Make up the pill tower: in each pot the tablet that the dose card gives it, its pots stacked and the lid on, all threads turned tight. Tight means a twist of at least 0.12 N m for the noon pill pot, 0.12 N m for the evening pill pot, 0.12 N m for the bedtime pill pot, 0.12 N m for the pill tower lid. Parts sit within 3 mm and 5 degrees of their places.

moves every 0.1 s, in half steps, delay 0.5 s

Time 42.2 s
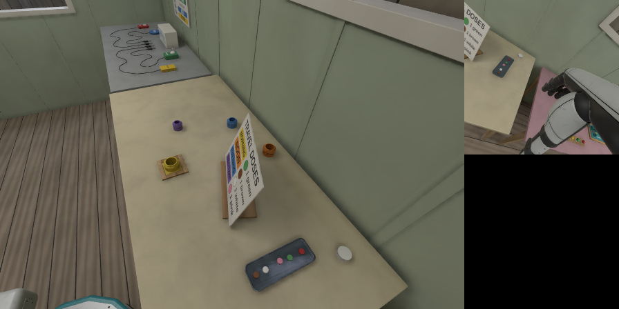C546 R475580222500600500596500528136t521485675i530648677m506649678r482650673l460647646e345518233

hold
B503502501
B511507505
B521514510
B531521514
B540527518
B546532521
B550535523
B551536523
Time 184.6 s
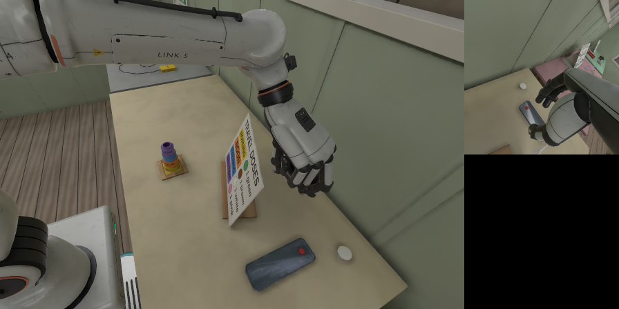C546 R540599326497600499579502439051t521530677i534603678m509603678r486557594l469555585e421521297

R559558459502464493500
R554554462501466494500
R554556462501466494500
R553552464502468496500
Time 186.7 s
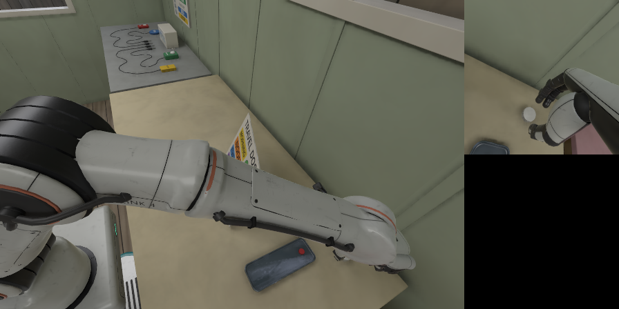C546 R582642301500600500596500527051t521530677i534603678m509603678r486557594l469555585e455539285

R499526508
R497524502t500504500i500496500m500497500
R497520500t500506500i500494500m500495500
R497512500t500506500i500494500m500495500
R498504501t500505500i500494500m500495500
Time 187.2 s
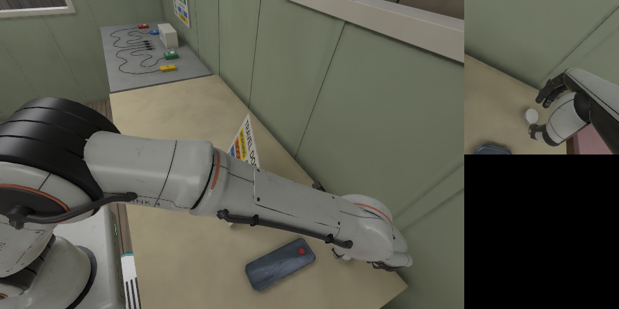C546 R583645304500600500596500527051t521530677i534603678m509602678r486557594l469555585e457540287

Rt500505500i500494500m500495500
Rt500505500i500494500m500495500
Rt500506500i500494500m500495500
Rt500502499i500498499m500499499
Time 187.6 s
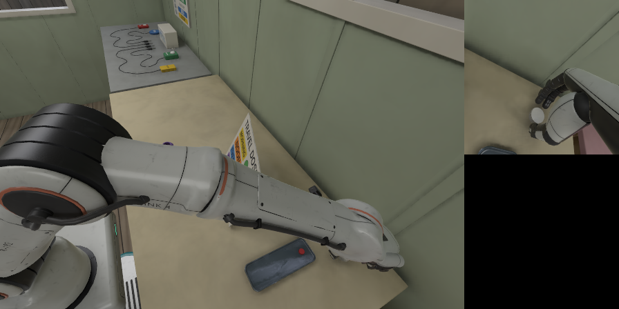C546 R583650304500600500596500527044t521534677i534599678m509599678r486557594l469555585e458541287

Rt500507498i499497499m500497499r500500499l501500499
Rt501512497i499496499m500495498r500500496l501501496
Rt501515496i499494498m500494497
R497496500t501514497m499494498r500500496l501501496
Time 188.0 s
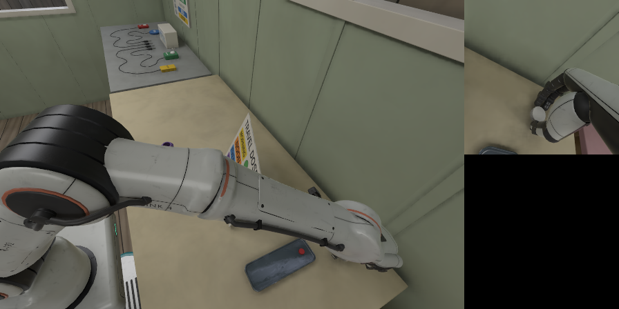C546 R583650304500600500596500527032t522539677i534591679m509593678r486557594l469555585e459542287

R497484500i499493498m499493498r500500496l501501497
R494468502500498500500r500501496l501501497
R480454510500490500500r500501496l500501497
R464446522500480500500
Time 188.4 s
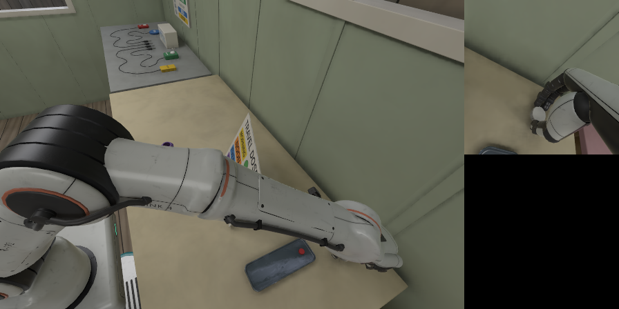C546 R583650305500600500596500527031t521540677i534591678m509593678r486557592l470556583e459542287

R442430536500470500500r500501496l500501497
R423416547501460502500
R415410553500456503500r500501496l500501497
R415414553500456503500
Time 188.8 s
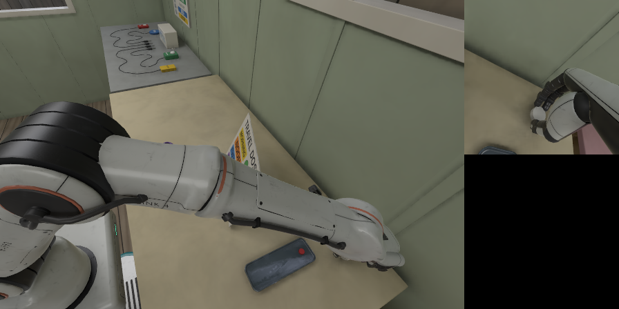C546 R583647305500600500596500527030t522540677i534590678m509592678r486558587l470557578e457540287

R415414553501456504500r499502498
R415414553502456506500
R416416552501456504500
R416416552501456504500
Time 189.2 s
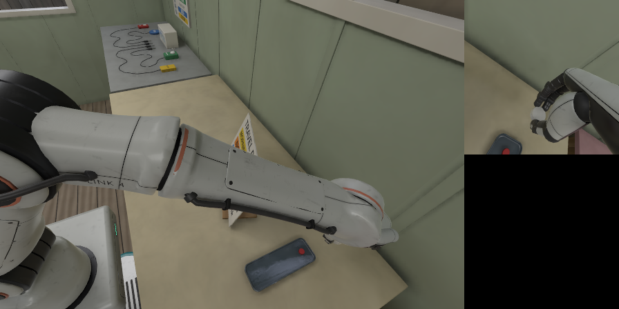C546 R569630313502600499586499551030t522540677i534590678m508592678r486559582l469559574e443530287

R415414553502456506500
R413416554502456506500
R407424556501452504500
R402438560501450504500
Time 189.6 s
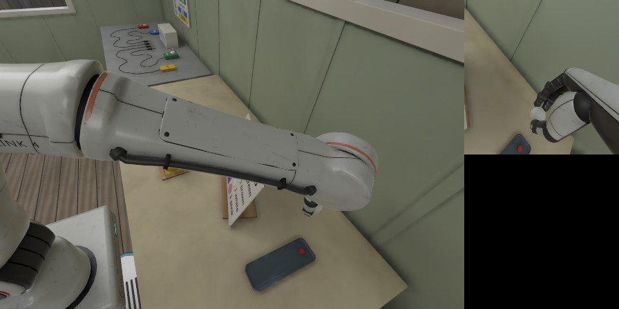C546 R553614323502600499568500573030t522540677i534590678m508592678r485560580l469559573e433524287

R396464564501446504500
R393492567499444506500
R389518569499442506500
R393532567501444504500
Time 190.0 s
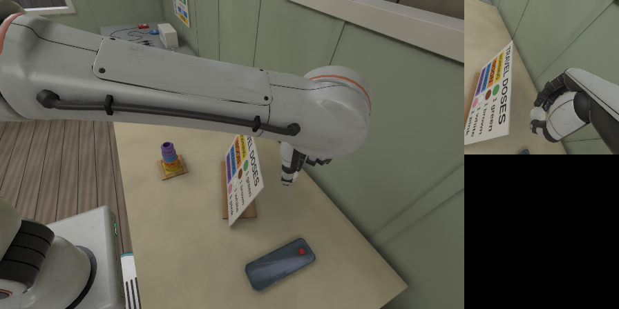C546 R532594336502600499536500593030t522540677i534590678m508592678r485560580l469559573e421520288

R394542566501444504500
R394546566499444506500
R396548564499446506500
R397546563501446504500
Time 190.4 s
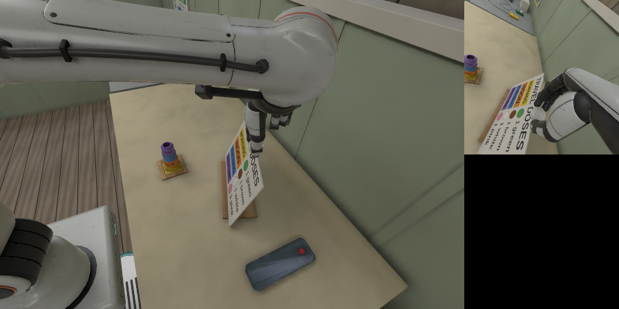C546 R513588348502600499502501600030t522540677i534590678m508592678r485560580l469559573e416519289

R395548563501446504500
R396548562501448504500
R407544556501452504500
R424536546502460503500
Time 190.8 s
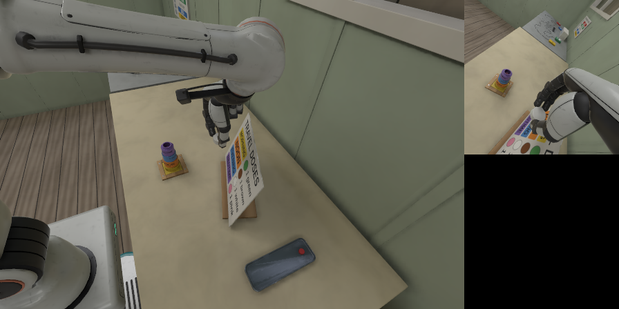C546 R490597363502600499460502592030t522540677i534590678m508592678r485560580l469559573e413518292

R445526533502472503500
R461518521502482503500
R480508510501490502500
hold
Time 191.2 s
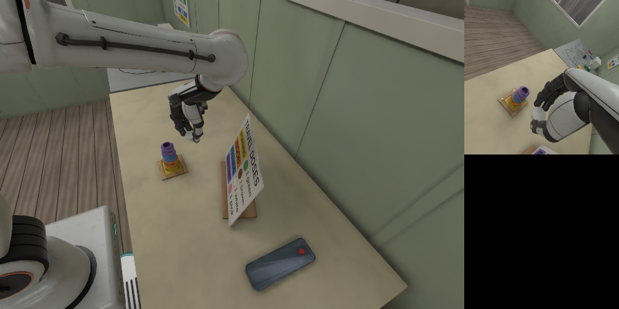C546 R467607377501600499427502569030t522540677i534590678m508592678r485560580l469559573e414519297

hold
hold
R499500498501500502500
hold
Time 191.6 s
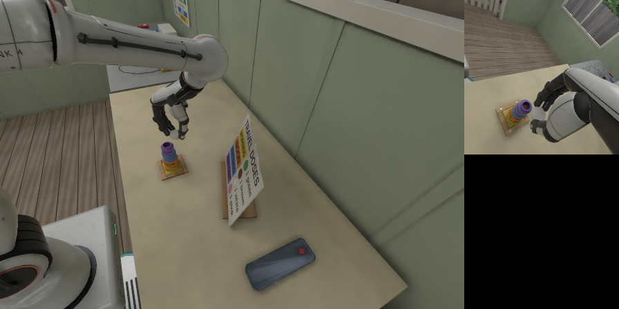C546 R454614385501600499413501549030t522540677i534590678m508592678r485560580l469559573e415520303

R494502495
R488504491
R479510485
R474514485
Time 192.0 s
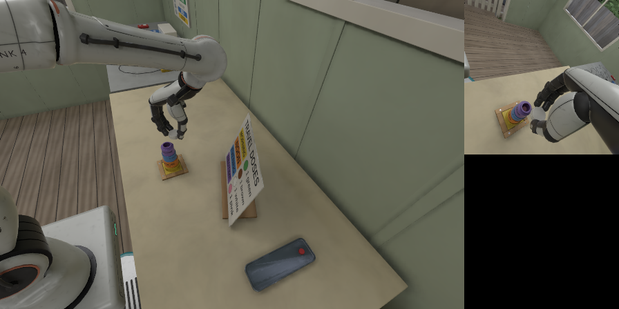C546 R454614385501600500413501549030t522540677i534590678m508592678r485560580l469559573e415521303

R474516485
R479516488
R486516491
R494516495
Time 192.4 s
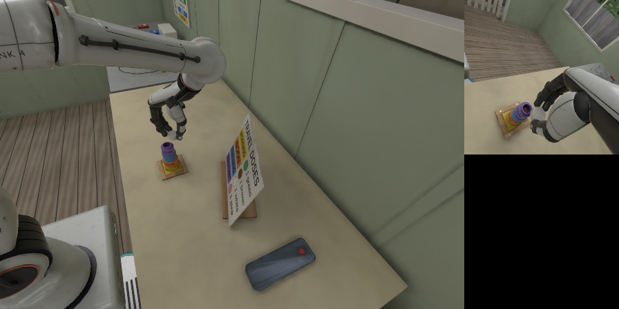C546 R453614385500600500413500549030t522540677i534590678m508592678r485560580l469559573e415520302

R498514497
R500512497500502500500
R500506497500514500500t500513497r500501499
R499504498500530500500
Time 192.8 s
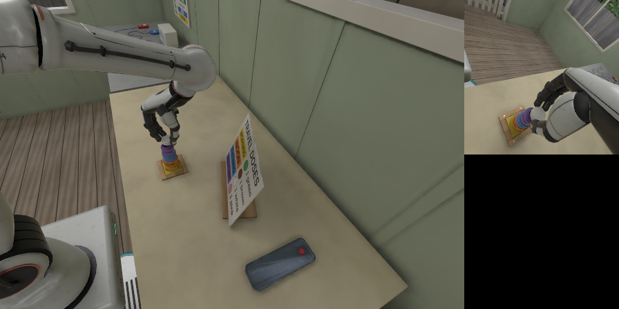C546 R447619382500600500413500549030t522540677i534590678m508592678r485560580l469559573e411519300

R499504498500550500500
R498504497500568500500
R498504497502578499500
R499504498503582498500
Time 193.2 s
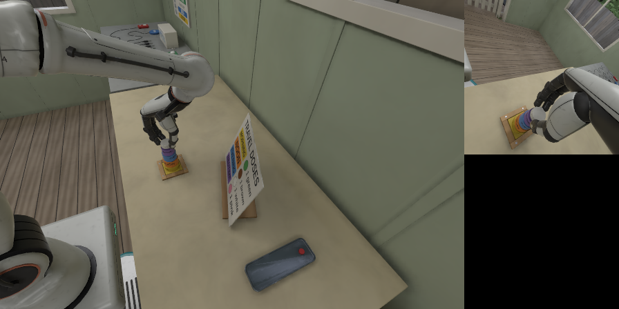C546 R447621382500600500414500551029t521540677i534590678m508592678r485560580l469559573e411519299

R499504498503578498500
R499504498502564499500
R499504498502558499500
R499504498500554497500
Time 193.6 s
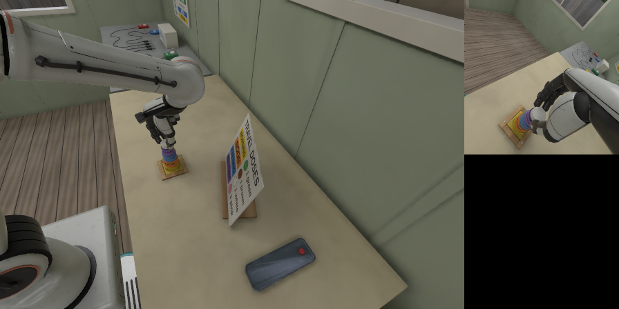C546 R446621382499600499442501581029t520540677i534589678m508592678r486561579l469559572e401517289

R499504498500546497500
R499504498500542497500
R499504498502538499500
R499504498502536499500
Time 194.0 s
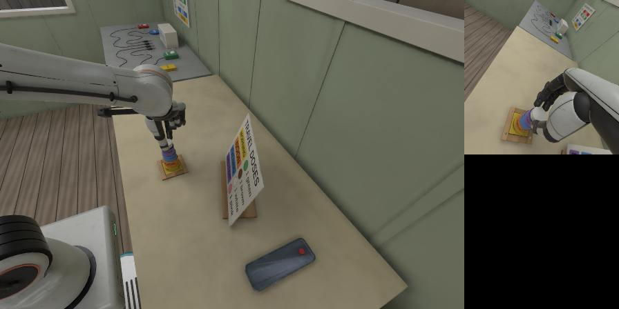C546 R446621382499600499487501599029t520540677i534589678m508592678r486561579l469559572e392517280

R499504498499534498500t503514497
R499504498499532498500
R499504498500532500500
R499504498500534500500
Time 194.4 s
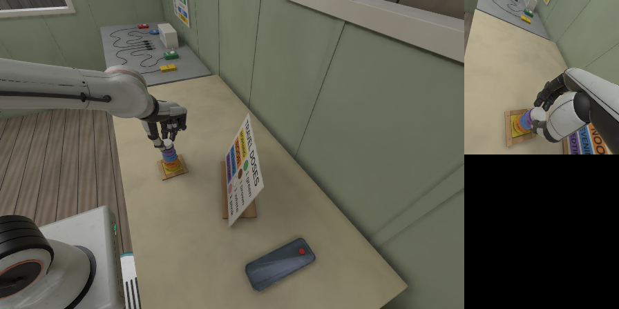C546 R446621382499600499527501596029t520540677i534589678m508592678r486561579l469559572e387518270

R500504500499534498500
R500504500497538500500
R500504500498542501500
R500504500500546500500
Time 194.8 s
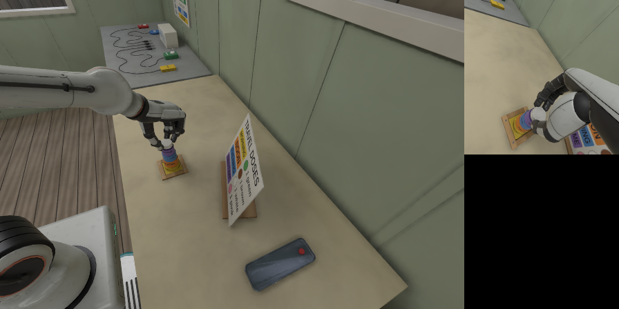C546 R446621382499600500551500586029t520540677i534589678m508592678r486561579l469559572e387519267

R500504500499552498500
R500504500497568500500
R500504500497582500500
R501504502497590500500
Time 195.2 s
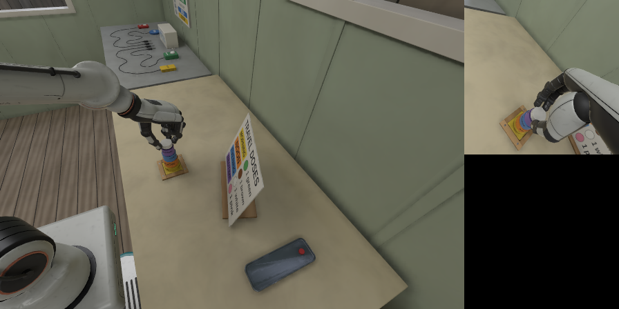C546 R446621382499600500572501569029t520540677i534589678m508592678r486561579l469559572e390519267

R503504500498598501500
R503504500498600501500
R502504499497600502500
R502504499497602502500
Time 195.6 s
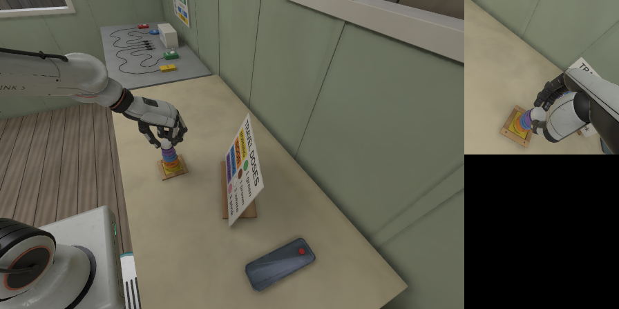C546 R446621382499600501595500530029t520540677i534589678m508592678r486561579l469559572e395517276

R502504499497602502500
R502506499497602502500t504514497m501493498
R502506499500602503500
R500504497500604503500
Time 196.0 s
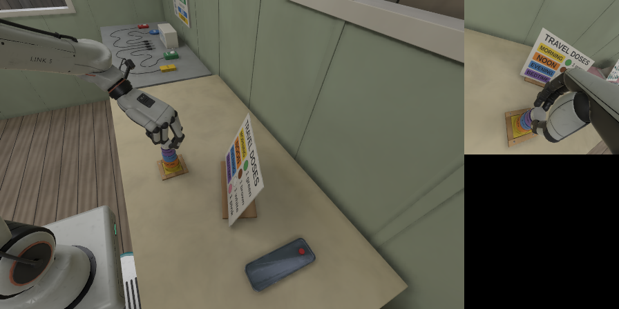C546 R447621382500600502591500458029t520540677i534589678m508592678r486561579l469559572e399518299

R500504497500602503500
R502504499500602503500
R500504497501602502500
R500504497501596502500
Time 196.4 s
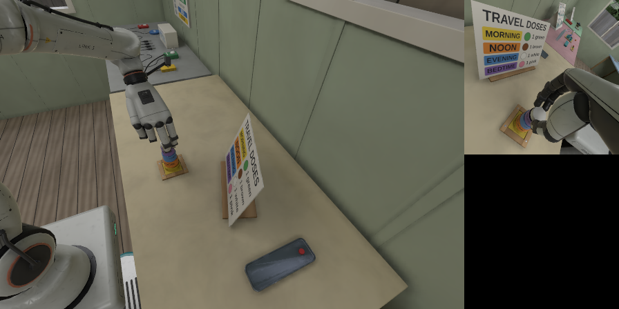C546 R447622382501600500535500406029t521540677i534590678m509592678r486561579l469559572e406524318

R500504497502588503500
R500504497504574502500
R499504496504554502500
R500504497503530500500
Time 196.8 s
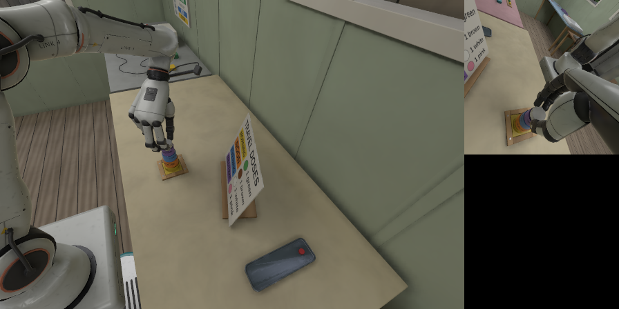C546 R447622382501600499468500405030t522540677i534590678m510592678r486561579l469559572e414528324

hold
Rt500514496i498493498m499494498
R500504497501500502500
hold
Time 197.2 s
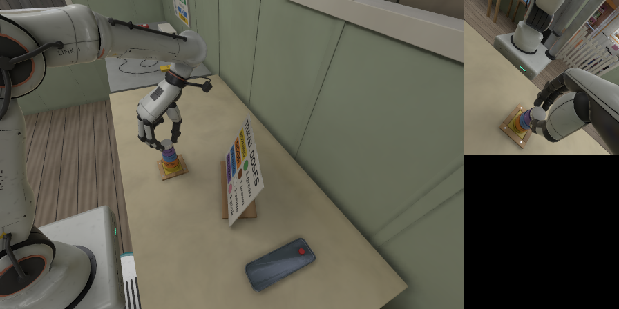C546 R447622382501600499414500449030t523540677i534590678m510592678r486561579l469559572e420527320

hold
R499500498t501511498i499494499m500495499
R499498498t500504499i500498499m500498499
Rt500499500i500501500m500501500
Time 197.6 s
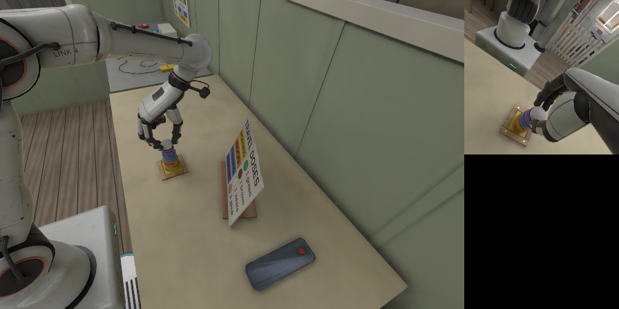C546 R447622382500600499410500457029t523540677i534590678m509592678r486561579l469559572e420527319

R500500497502498499500t500499500
R500500497502484499500t500499500i500502500m500502500
R500498500500466500500t500498500i500502500m500502500
R500500500500446500500t500495500i500506500m500505500r500499501l500499501
R502500499499430498500i500507500m500505500r500498506l501497504
R502500499499416498500t500497500r500498505l501498508
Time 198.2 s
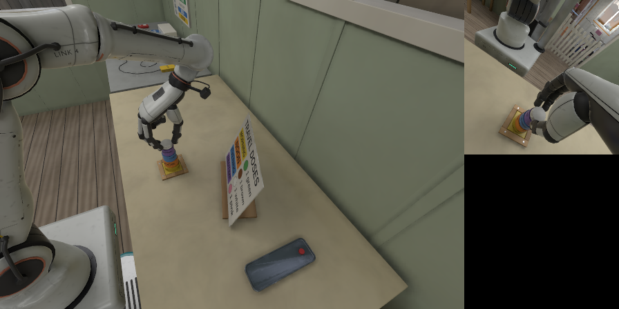C546 R447622382500600499410499457032t522539677i534591678m509593678r486561579l469559572e420527319

R500500500499402498500r500498509l501499506
R497498500498398497500
R497498500498396497500r500499507l500500502
R499498498498398497500r500500503l500500502
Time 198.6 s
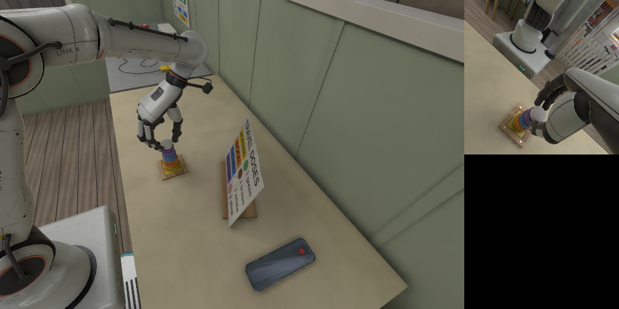C546 R447622382500600501427500431041t522535677i534596678m509597678r486560580l468558573e418528322

R499498498499398498500r500500503l500500502
R497496500499398498500l501500502
R497496500499396498500
R499498498500400497500l501499501
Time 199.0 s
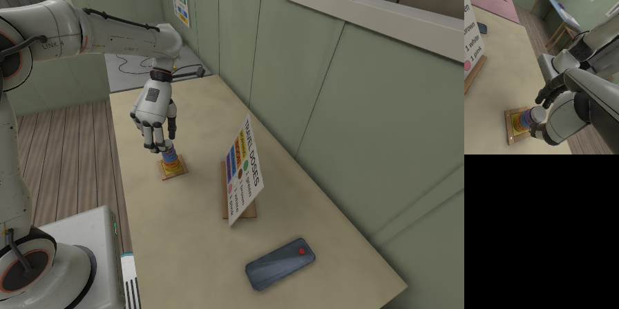C546 R447622382499600501492501400045t522533677i534600678m509599678r486557590l469557580e410526321

R499498498500398497500l501499501
R496496498502400499500
R498496497502398499500l500500501
R499498496503400498500
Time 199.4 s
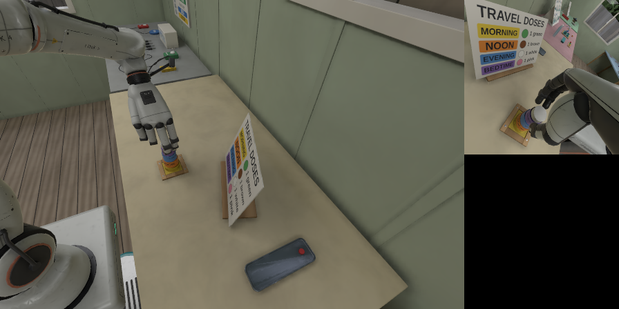C546 R447622382499600500564501423045t522533677i534600678m509599678r486557594l469556583e401520308

R498498497504404499500
R498496497504422499500
R499496496504438499500
R499498496503446500500
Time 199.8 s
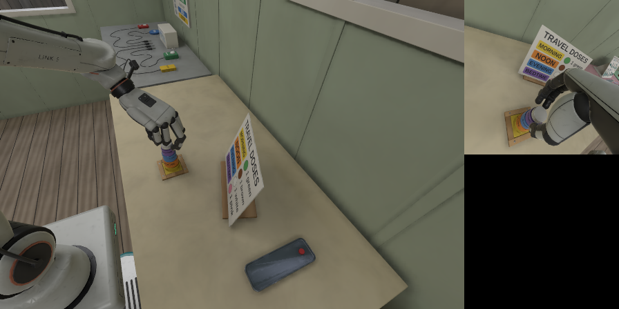C546 R447622383499600498599501490045t522533677i534600678m509599678r486557594l470556584e397517285

R502496496503454500500
R502496496502460499500
R502498496503464500500
R503498498503466500500
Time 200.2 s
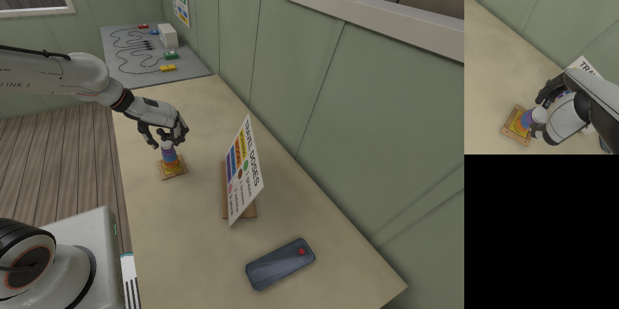C546 R446623382500600499585501553045t522533677i534600678m509599678r486557594l469556585e392518270

R503498498503468500500
R502498499503468500500
R502498499501466502500
R503500498500464500500
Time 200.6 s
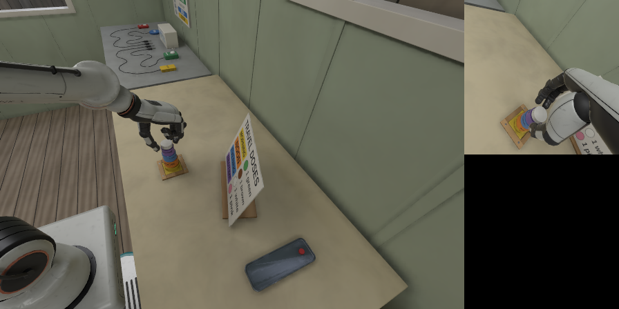C546 R446623382500600498562501579045t522533677i534600678m509599678r486557594l469556585e388519267

R500500497501464502500
R500500497501464502500
R500498497501456502500
R502498499501452502500
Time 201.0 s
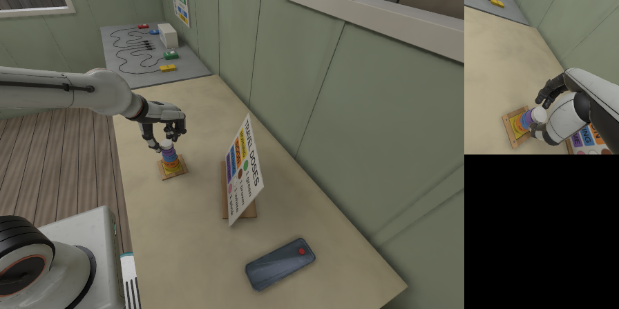C546 R446622382500600499540500592045t522533677i534600678m509599678r486557594l469556585e387518269

R502500499501452502500t500505500i500495500m500496500
R503500498500456503500m500495500
R502500496500464503500t499505500i499495500m500495500
R500500497t499505500i499495500m500495500
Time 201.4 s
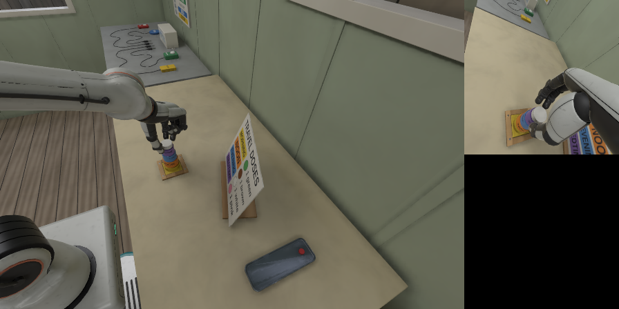C546 R446623382501600499516501599045t522533677i534600678m509599678r486557594l469556585e388518273

R499500498498496501500t499499500i500495500m500495500
Ri500495500m501500500
R502500499500506500500i500495500m500501500
R500500497500520500500i500495500
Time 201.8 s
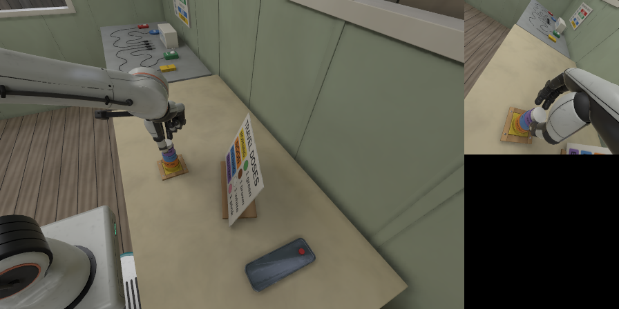C546 R446622382501600500477500597037t522537677i534595678m509595678r486557594l469556585e394517282

R500500497500536500500t501507499i500499499m500497499r500500499l501500499
R499500498500546500500t501513497i499497498m500494498r500500496l501500497
R499500498500550500500t502517496i499495498m500492497l501501496
R499498498502548499500t502518496i498492498m499491497r500500496l501501496
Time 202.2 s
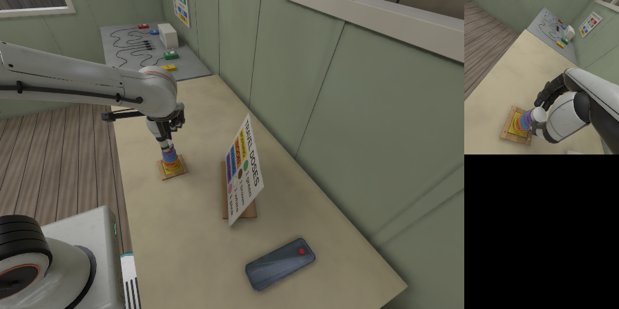C546 R446622382500600500473500596033t521536677i534589678m509592678r486557594l469556585e395517282

R499498498500542497500r500500496l501501496
R502500499500538497500r500500496
R500500500500536497500r500501496l500501497
R499500498500534500500r500501496l500501497
